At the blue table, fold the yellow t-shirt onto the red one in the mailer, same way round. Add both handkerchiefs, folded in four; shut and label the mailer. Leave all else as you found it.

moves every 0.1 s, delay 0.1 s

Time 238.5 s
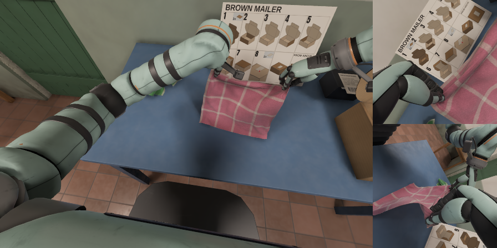C561 R571588327503598522401500515000t511535606i517543606m502542607e620514257 L525595350499599512456510411000t511467605i514458605m504459606e448583313 E509554

R496485485e504500490 L503485500501512501500
R496485485498500500500e505502490 L503485500501513501500
R497486486497500501500 L503486500501512501500
R498492491 L501491500500507501500
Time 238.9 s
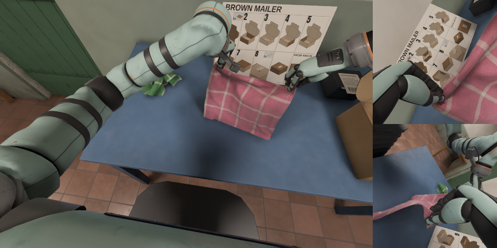C561 R570582321503598519401500514000t511535606i517543606m502542607e623514251 L528589351499599513439510421000t511467605i514458605m504459606e447579314 E509554

R498497497 L500496499
hold
hold
hold
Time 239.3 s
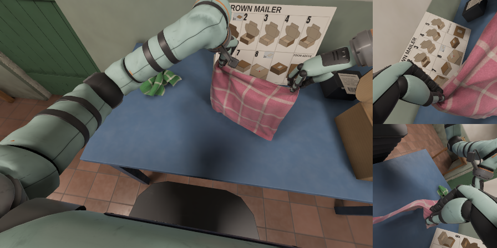C561 R569580319502599517401500514000t511535606i517543606m502542607e623514249 L528587351499599513434510425000t511467605i514458605m504459606e447578315 E509554

R497493493499500500500 L500493499501505501500
R495488487498500500500 L503488500501511501500
R493488486498500500500 L504488499501512501500
R491491487 L504490499501512502500i502511496
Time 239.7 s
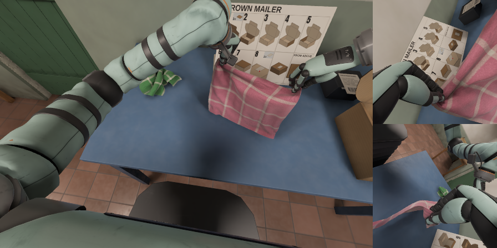C561 R569578316502599515401500514000t511535606i517543606m502542607e623513247 L529585351499599514428509431000t511467605i514458605m504459606e448576316 E509554

R488493488 L505492500501513502500
R486495489 L506494500501513501500
R484496490 L507495499501512501500
R483497491 L507496499501512501500
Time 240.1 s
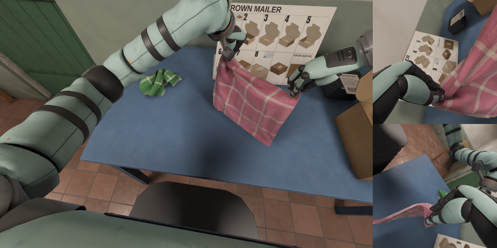C561 R564576311502599514401500514000t511535606i517543606m502542607e624512245 L532582352499599516416508446000t512465605i517461604m504459606e449573317 E509554

R483498490 L507497499501512501500
R483498490 L507497499501512501500
R483498490 L506497498501513501500
R483498490 L506497499501513502500
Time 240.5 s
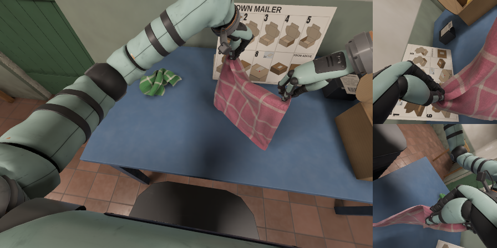C561 R557575308502599514401500514000t511535606i517543606m502542607e623511246 L536581352500598517407507463000t511466605i517461604m504459606e452572317 E509554

R483498491 L507496499501512502500
R483498491 L507496499501512501500
R483498490 L507497499501512501500
R483498490 L507497498501512501500
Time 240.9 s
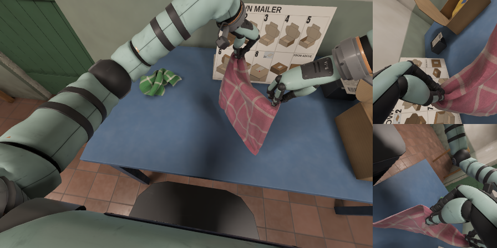C561 R550575304502599514401500514000t511535606i517543606m502542607e621508247 L539580352501598518402504482000t511466605i517461604m504458606e455570317 E509554

R483498490e491490506 L506497498502512501500
R483498490 L506497499502512502500
R484498491 L506497499501512502500
R485498492 L506497499501510501500
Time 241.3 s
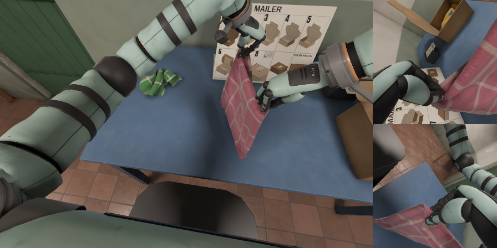C561 R543575300502599514401500514000t511535606i517543606m502542607e617504249 L543579352502598520400502501000t511465605i517461604m504458606e460567317 E509554

R488498493 L504497499501508500500e506491501
R492498495 L502498499500506500500e502490502
R495498496
hold
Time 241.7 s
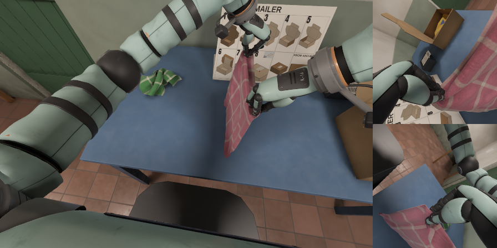C561 R538574298502599514401500514000t511535606i517543606m502542607e614501251 L546579352504598520401501514000t511465604i517461604m504458606e462564317 E509554

hold
hold
hold
hold
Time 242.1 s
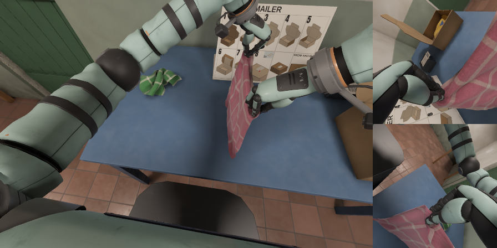C561 R538574297502599514401500514000t511535606i517543606m502542607e614501251 L546579351504598520401501514000t511465604i517461604m504458606e462563317 E509554

hold
hold
R499499499499500500500e506510504
Re512522507
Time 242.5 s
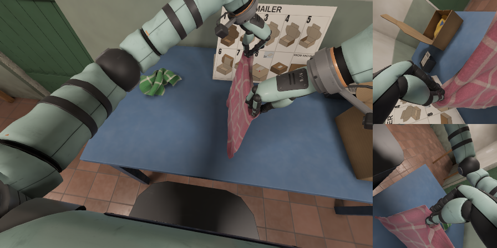C561 R538574297502599514401500514000t511535606i517543606m502542607e614501251 L546579351504598520401501514000t511465604i517461604m504458606e462563317 E509554

Re515527507
R499499498e514527507
Re512527508
Re511528508 L498498499
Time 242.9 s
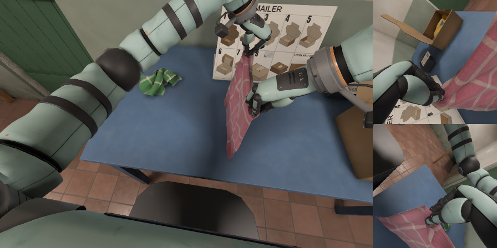C561 R538574297502599514401500514000t511535606i517543606m502542607e620511253 L546579351504598520401501514000t511465604i517461604m504458606e462563317 E509554

Re509528508
Re508529508
R499499499e507529508
Re505530509
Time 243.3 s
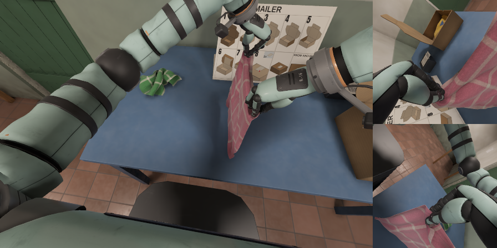C561 R538574297502599514401500514000t511535606i517543606m502542607e624523257 L546579351504598520401501514000t511465604i517461604m504458606e462563317 E509554

Re504534511
Re502537513 Le501499500
Re499539513
Re496541514
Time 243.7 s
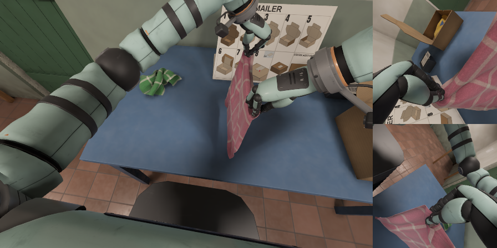C561 R538574297502599514401500514000t511535606i517543606m502542607e626537261 L546579351504598520401501514000t511465604i517461604m504458606e462563317 E509554

R498499498500499499500e493545516
Re490545516
Re486545515
R499501499500500500500e488535510 L499501499
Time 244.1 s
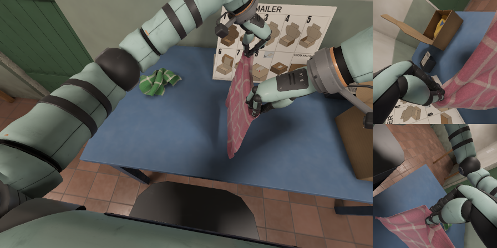C561 R538574297502599514401500514000t511535606i517543606m502542607e624556267 L546579351504598520401501514000t511465604i517461604m504458606e462563317 E509554

R500505499e495519501 L500506499
R501510498 L501510498
R501513499 L501513497
R498514500 L499515498
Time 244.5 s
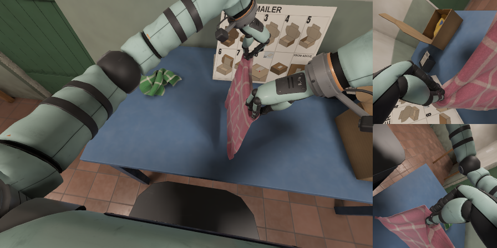C561 R539577297502599514401500514000t511535606i517543606m502542607e621567268 L546582351504598520401501514000t511465604i517461604m504458606e462565316 E509554

R494514500 L496514499
R491513501 L493513500
R488513501 L490513500
R487513500 L489512500
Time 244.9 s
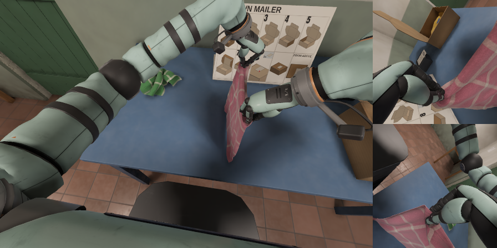C561 R537584298502599514401500514000t511535606i517543606m502542607e620571267 L545589351504598520401501514000t511465604i517461604m504458606e460570316 E509554

R487512500 L488512501
R486511501 L487511501
R485511501 L486510500
R485510501 L486511501500500501500
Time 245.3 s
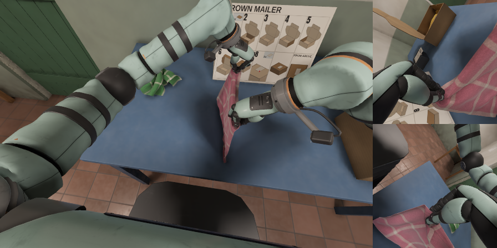C561 R532590299502599514401500514000t511535606i517543606m502542607e617575270 L541595352504598520401501514000t511465604i517461604m504458606e456575315 E509554

R484510501 L486510501
R485510501 L485510501
R485510501 L485510501
R485510501 L486510501
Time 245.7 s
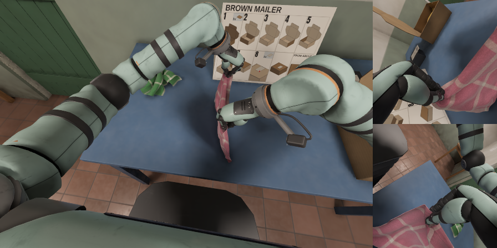C561 R525596300502599514401500514000t511535606i517543606m502542607e612578274 L535600353503598520401500514000t511465604i517461604m504458606e451578314 E509554

R485510501 L486510501
R485511500 L485510501
R485511500 L486510501
R485510501 L486510501
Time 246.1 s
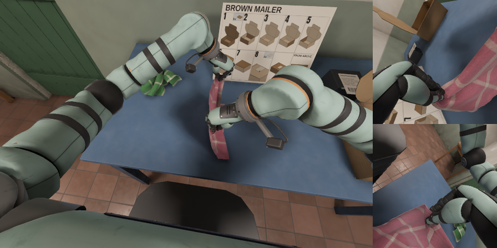C561 R519601301502599514401500514000t511535606i517543606m502542607e607582277 L529606354503598520401500514000t511465604i517461604m504458606e446582313 E509554

R485510501 L486510501
R485510501 L486510501
R485510501 L485510501
R485509501 L485508501
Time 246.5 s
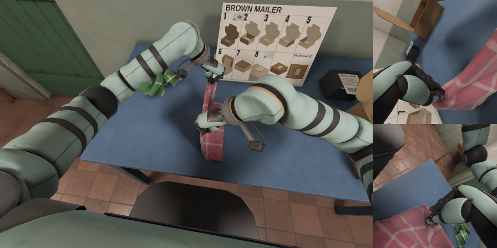C561 R513606302502599514401500514000t511535606i517543606m502542607e602586279 L523611354503598520401500514000t511465604i517461604m504458606e441586311 E509554

R484508501 L485507501
R483507501 L485505501
R483506501 L485505501e492507496
R484506501 L484504501
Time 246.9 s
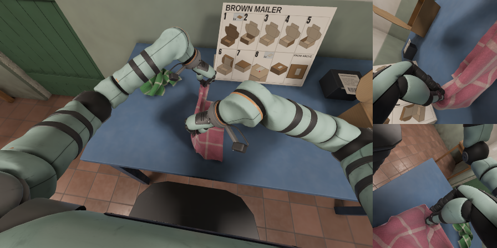C561 R506611303502599514401500514000t511535606i517543606m502542607e596589281 L516615355503598520401500514000t511465604i517461604m504458606e436588310 E509554

R484507501 L484504501
R483506501 L484504502
R483506501 L484504502
R483506501 L484504501
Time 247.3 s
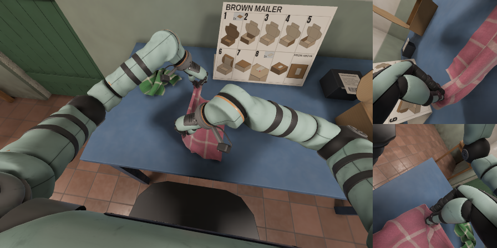C561 R498614303502599514401500514000t511535606i517543606m502542607e589591284 L509617356503598520401500514000t511465604i517461604m504458606e431590308 E509554

R483506501 L485504501
R483506502 L485504501
R483506501 L485504501
R484506501e486500504 L484504501
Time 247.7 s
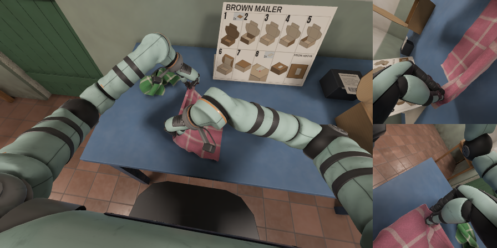C561 R491617305502599514401500514000t511535606i517543606m502542607e582593285 L502620357503598520401500514000t511465604i517461604m504458606e426592306 E509554

R484505501e486499505 L484503501
R483503501e484502503 L484502502
R482503501 L483502502
R483502501 L483502501
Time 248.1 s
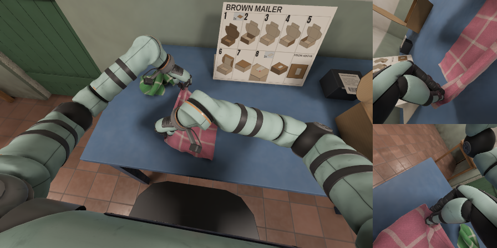C561 R483620306502599514401500514000t511535606i517543606m502542607e575594287 L495622358503598520401500514000t511465604i517461604m504458606e422592304 E509554

R485502501 L485502501
R488501501 L488501501
R491501500e492496504 L491500500
R495500500e496494504 L495499500
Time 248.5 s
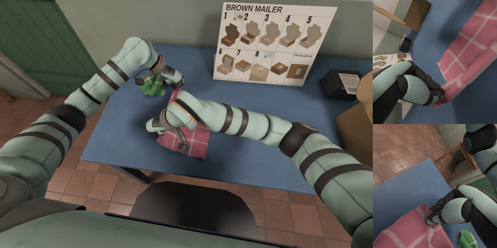C561 R476622307502599514401500514000t511535606i517543606m502542607e569594288 L488623359503598520401500514000t511465604i517461604m504458606e418593302 E509554

hold
hold
hold
hold
hold
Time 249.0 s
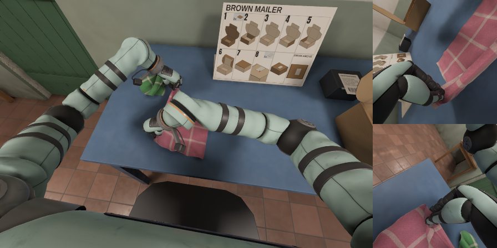C561 R474622307502599514401500514000t511535606i517543606m502542607e568593289 L487623360503598520401500514000t511465604i517461604m504458606e417593302 E509554

R502499498 L502498499
hold
hold
R502498499 L502498499
R504498498500501500500 L504497498500501500500
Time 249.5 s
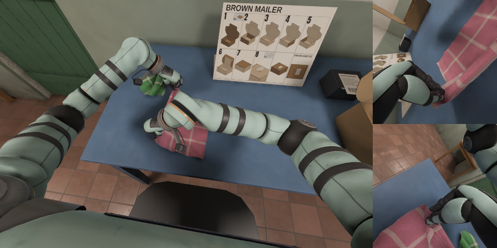C561 R475623307502599514401500514000t511535606i517543606m502542607e568593289 L487623360503598520401500514000t511465604i517461604m504458606e417593302 E509554

R507499497 L507497497500502500500
R511499497500502500500 L511497496501503500500
R514499496500503500500 L514496496501503500500
R515499495500503500500 L515495496500503500500
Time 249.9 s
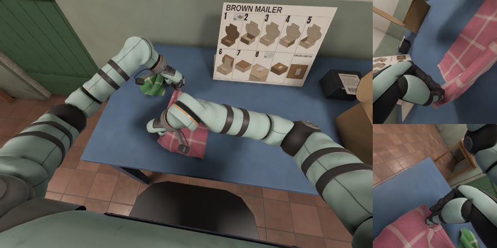C561 R478623306502599514401500516000t511535606i517543606m502542607e571594288 L490623359504598521401500517000t511465604i517461604m504458606e419592303 E509554

R514499495500503500500 L515496495500503500500
R513501496500503500500 L515498495500503500500
R513502496500502499500 L514500496
R513503496500501499500 L513502496
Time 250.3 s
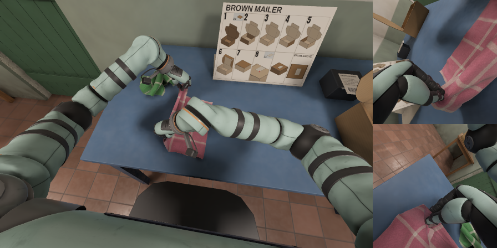C561 R484623305503599514402500521000t511535606i517543606m502542607e576595286 L496622357505598520402500521000t511465604i517461604m504458606e423592305 E509554

R512504496 L513504496
R512505496 L512505496
R511506496 L512505496
R511506496 L513506496
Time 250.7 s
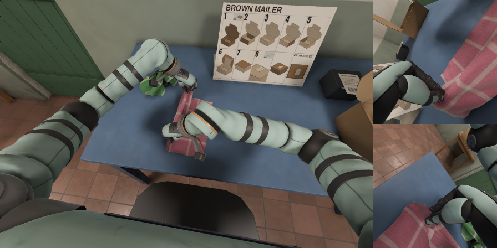C561 R489625304504599514402500522000t511535606i517543606m502542607e581596283 L502624356504598520402500521000t511465604i517461604m504458606e427593305 E509554

R511506496 L512506496
R511507496 L512506495
R511506497 L512507496e512507498
R511507497 L512507496
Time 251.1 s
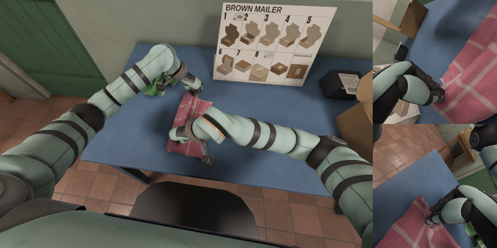C561 R494629302504599514402500522000t511535606i517543606m502542607e586598280 L507628355504598520402500522000t511465604i517461604m504458606e430595305 E509554

R511507496e511501493 L511508497
R510507496e511501493 L511508497
R510509496e510503491 L510508496
R510509497e510503491 L509509496
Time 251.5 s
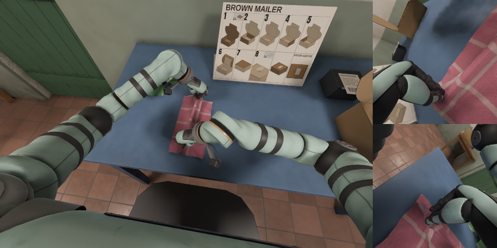C561 R499632301503599514402500522000t511535606i517543606m502542607e591599276 L512632354504598520402500522000t511465604i517461604m504458606e435597304 E509554

R510508497 L509509497
R509508496 L509509496
R508507497 L508507497
R506505498 L506505498
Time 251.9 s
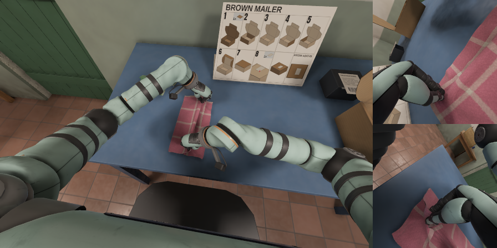C561 R503637300504599514402500522000t511535606i517543606m502542607e595600272 L516637352504598520402500522000t511465604i517461604m504458606e439599303 E509554

R504503498 L504503498
R502501498 L502501498
hold
R500499499
